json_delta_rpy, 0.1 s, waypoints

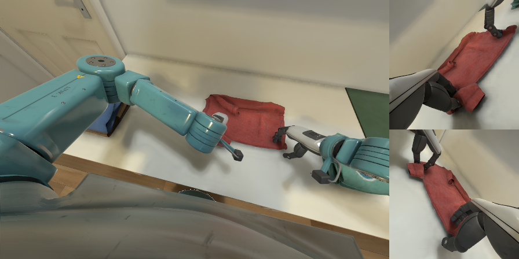R 396 -251 24, 0 0 -100, 90 44 0, 42, tips 15 19 124, 21 76 126, 4 75 125. L 404 -20 16, 1 0 -100, -98 21 -1, 0, tips 15 -38 125, 21 -52 126, 7 -51 125. Base. Head 12 62. Camera 178 13 452, 46 10 -88, 21 -98 0

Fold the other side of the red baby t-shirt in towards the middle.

{"right": {"position": {"x": -1.0, "y": -0.2, "z": -5.9}, "thumb": {"thumb_x": -0.1, "thumb_y": 0.2, "thumb_z": 0.0}, "index": {"index_x": -0.5, "index_y": 0.7, "index_z": -0.1}, "middle": {"middle_x": 0.2, "middle_y": -0.1, "middle_z": -0.5}}, "left": {"position": {"x": -1.4, "y": -0.1, "z": -2.0}, "rotation": {"roll": 0.1, "pitch": 0.2, "yaw": 0.0}, "thumb": {"thumb_x": 4.0, "thumb_y": -36.9, "thumb_z": -18.7}, "index": {"index_x": -2.2, "index_y": 22.7, "index_z": -11.6}, "middle": {"middle_x": -1.7, "middle_y": 12.6, "middle_z": -6.8}}, "base": {"forward": 0.1, "left": 0.4, "turn_left": 0.0}, "head": {"pan": -0.3, "tilt": -0.5}}
